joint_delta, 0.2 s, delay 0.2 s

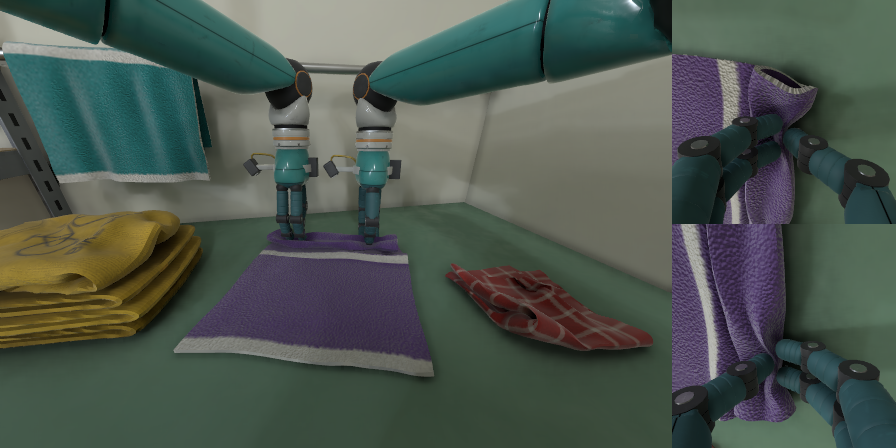R joints 91 20 -76 41 91 -87 43, 579 -62 884, -9 0 -100, 99 -9 -9, 1, tips 0 -16 145, 12 2 146, -12 1 146. L joints 97 23 -93 43 107 -79 -149, 584 71 887, -7 0 -100, 99 -12 -7, 0, tips 0 8 146, 12 -9 147, -12 -9 147. Torso joints 482. Base. Head 0 24. Camera 200 0 1071, 91 0 -41, 0 -100 0

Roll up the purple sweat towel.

R502601459743430588664499t500510496i500493497m500493496 L535599452724441634639499t500486493i500511495m500510495
